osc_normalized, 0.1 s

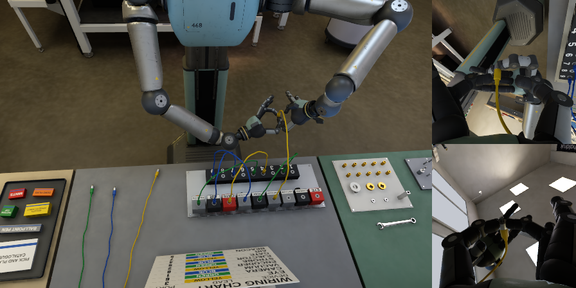R 294 276 232, -29 90 32, -89 -38 27, 6, tips 0 -14 128, 23 78 145, 0 9 130, -23 77 145. L 327 277 254, -48 -29 -83, 84 -42 -34, 32, tips 0 25 129, 23 -103 129, 0 -24 131, -23 -101 131. Base. Camera 972 -95 1049, -56 10 -83, 9 99 5

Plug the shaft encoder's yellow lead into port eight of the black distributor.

[0.000, 0.000, 0.000, 0.000, 0.000, 0.000, 1.00, 0.000, 0.000, 0.000, 0.000, 0.000, 0.000, 0.000, 0.000, 0.000, 0.000, 0.000, 0.000, -0.040, -0.017, -0.019, 0.015, 0.007, -0.017, 0.49, 0.000, 0.000, 0.000, 0.000, 0.000, 0.000, 0.000, 0.000, 0.000, 0.000, 0.000, 0.000, 0.000, 0.000, 0.000]
